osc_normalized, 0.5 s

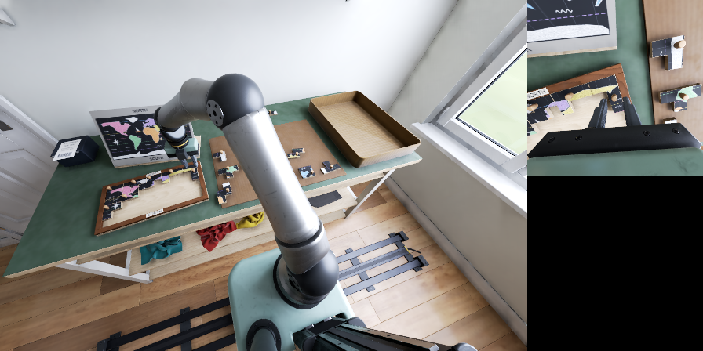R 548 278 65, -1 0 -100, -13 -99 0, 28. Base. Camera 2 128 630, 57 -18 -80, -30 -95 0

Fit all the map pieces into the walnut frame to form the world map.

[0.183, -0.296, 0.119, -0.010, 0.128, 0.544, 0.49, 0.000, 0.000, 0.000]
